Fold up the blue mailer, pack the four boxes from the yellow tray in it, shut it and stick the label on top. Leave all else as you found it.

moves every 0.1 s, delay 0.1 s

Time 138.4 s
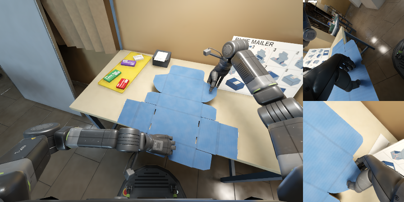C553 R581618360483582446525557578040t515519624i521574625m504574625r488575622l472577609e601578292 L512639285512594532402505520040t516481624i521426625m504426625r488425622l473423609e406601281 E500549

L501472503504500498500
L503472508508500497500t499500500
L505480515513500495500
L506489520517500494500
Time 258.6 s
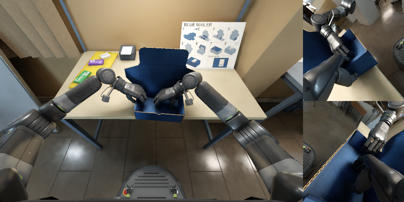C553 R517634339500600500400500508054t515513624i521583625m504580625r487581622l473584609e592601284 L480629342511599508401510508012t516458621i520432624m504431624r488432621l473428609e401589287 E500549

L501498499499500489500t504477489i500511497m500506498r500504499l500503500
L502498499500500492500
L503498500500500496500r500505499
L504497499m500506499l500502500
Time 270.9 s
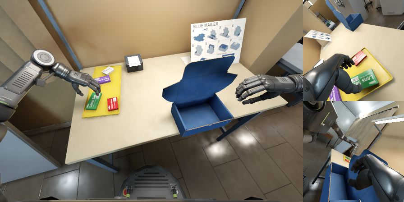C553 R589588317443582499418443508024t515527625i521566625m504566626r487567622l473569609e629585247 L416617349501600500400501495068t515495624i521412625m504412625r487412622l473412610e382575276 E500549

hold
hold
hold
hold
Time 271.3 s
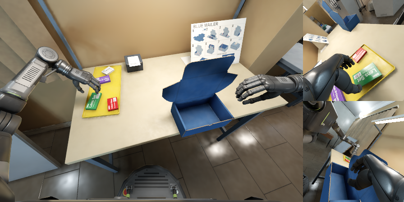C553 R589588317443582499418443508024t515527625i521566625m504566626r487567622l473569609e629585247 L414618353500600500400500501068t515495624i521412625m504412625r487412622l473412610e386575281 E500549

L501520498500500500500t500498500i500502500m500501500r500501500
L502538496500501500500t501496500r500502500l499500500
L502542495t501491500i500505500m500502500e504514498
L501531497t500498500i500502500m500501500e503509499
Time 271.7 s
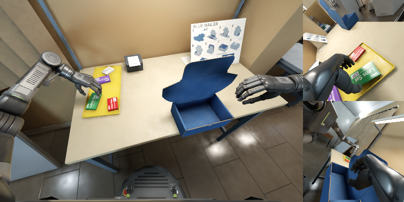C553 R589588317443582499418443508024t515527625i521566625m504566626r487567622l473569609e628585247 L414625352500600500400500501065t515493624i521413625m504413625r487412622l473412610e386578281 E500549

L500517498t500501500m500501500l500498499
Li500499500m500501500
Ll499497499
Lt500497500i500503500m500503500r500503500l499497499
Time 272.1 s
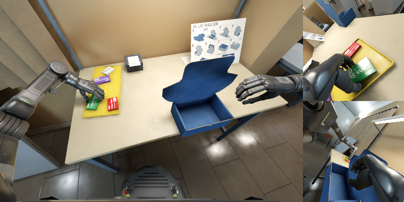C553 R589588317443582499418443508024t515527625i521566625m504566626r487567622l473569609e628585247 L415634352500600500400500502062t515491624i521415625m504414625r487413622l473415610e387580280 E500549

Lt500494500i500505500m500505500r500505500l499499499
Li500505500m500505500l499500499
Lt500499500i500501500m500505500r500505500l499499499
Lt500499500m500501500r500506500l499499498
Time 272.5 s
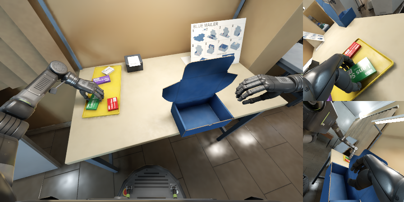C553 R589588317443582499418443508024t515527625i521566625m504566626r487567622l473569609e628585247 L415634352500600500400500502055t515488624i521418625m504418625r487418622l473417611e387580280 E500549

Lt500493500i500503500r500505500l499503498
Lt500486499i500506500m500501500r500501500
Lt500484498i500507499m500503499r500502499
Lm500504499r500503499l500501500
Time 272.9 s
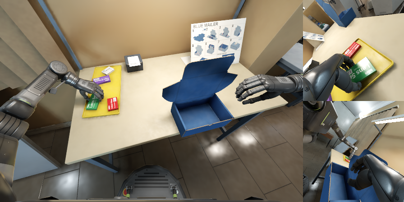C553 R589588317443582499418443508024t515527625i521566625m504566626r487567622l473569609e628585247 L415634352500600500400500502054t516487624i521419625m504418625r487419622l472420609e387580280 E500549

Lt500485498i500509499m500505499l500502500
hold
hold
L501479499
L504459498
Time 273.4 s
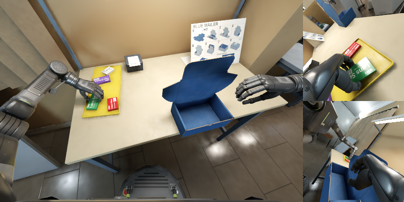C553 R589588317443582499418443508024t515527625i521566625m504566626r487567622l473569609e628585247 L415634352500600500400500502053t516487624i521419625m504419625r487420621l472422609e387580280 E500549

L516448491500499500500
L532453480500498500500
L546462472500497500500
L553469468500496500500e489494489
